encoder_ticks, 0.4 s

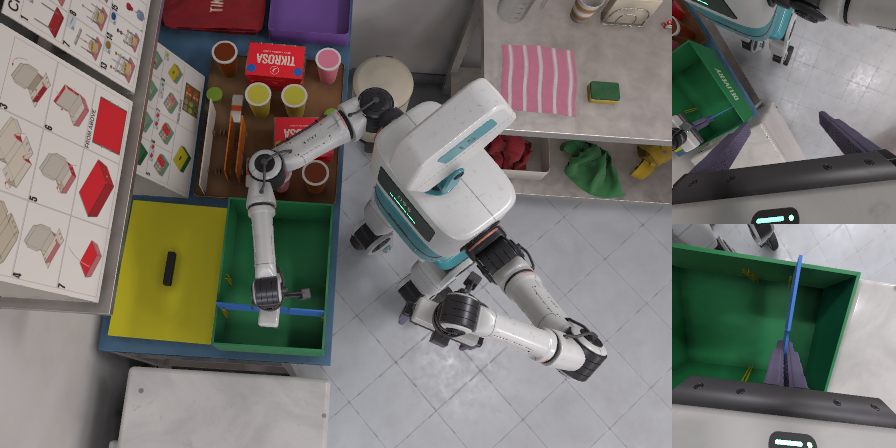R joints 89 9 -86 68 -93 93 -80, 530 -22 169, 0 0 -100, 66 75 0, 3. L joints 161 52 -113 101 -41 115 -98, 298 273 494, 0 0 -100, -50 87 0, 128. Torso joints 395. Base. Camera 594 260 1836, -19 -22 -96, -80 60 3
3056,2150,1071,2825,993,3106,1141,3,3880,2638,759,3202,1582,3359,933,128,395,0,0,2048

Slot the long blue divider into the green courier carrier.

3027,2149,1055,2824,973,3076,1135,0,3880,2637,759,3202,1582,3359,933,128,395,0,0,2048
